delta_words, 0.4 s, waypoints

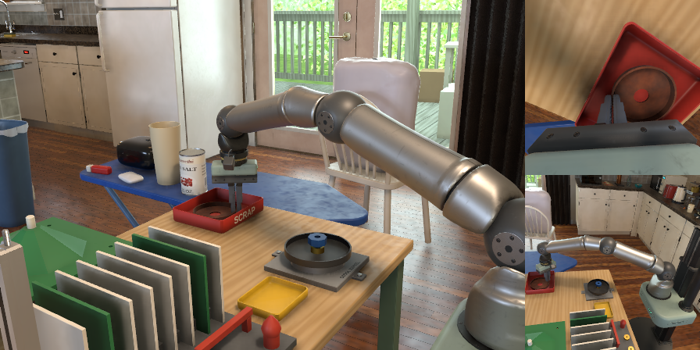R -78 511 1281, 0 100 0, -100 0 0, 3. Base. Camera 533, -1 32 95, 100 2 0

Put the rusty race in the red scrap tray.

R open 27 B500500500
